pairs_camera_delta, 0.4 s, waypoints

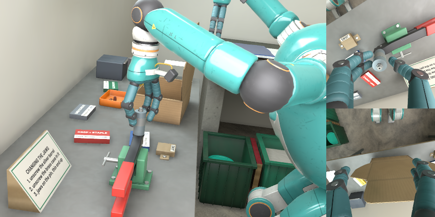R 178 -252 1280, -10 93 35, -23 32 -92, 126, tips 0 -75 146, 12 74 147, -12 74 147. L -54 19 905, -10 93 35, -56 24 -79, 32, tips 0 26 146, 12 -24 147, -12 -24 147. Base. Camera 480, 10 -93 -35

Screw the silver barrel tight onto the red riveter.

R: position x=+0 y=+0 z=+0 | L: position x=+2 y=-1 z=+0 rotation rx=+5.2 ry=-45.6 rz=-16.8 grip=+1 thumb thumb_x=+0 thumb_y=+0 thumb_z=+0 index index_x=+0 index_y=-1 index_z=+0 middle middle_x=+0 middle_y=+0 middle_z=+0
